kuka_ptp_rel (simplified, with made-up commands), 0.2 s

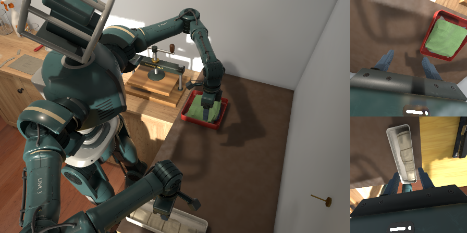R joints 97 58 -99 116 -87 86 58, 406 -236 220, -1 1 -100, 1 -100 -1, 50. L joints 98 53 -102 114 92 -82 60, 419 218 207, 1 -1 -100, -1 100 -1, 76. Torso joints 494. Base. Camera 529 -540 1017, -21 63 -75, 95 33 1

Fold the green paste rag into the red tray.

R: PTP_REL {A1 -0.03, A2 0.05, A3 -0.01, A4 -0.05, A5 0.00, A6 -0.03, A7 -0.10}
L: PTP_REL {A1 -0.48, A2 -6.50, A3 1.16, A4 -1.03, A5 0.33, A6 -0.88, A7 5.27}
L: GRIP(79.9)
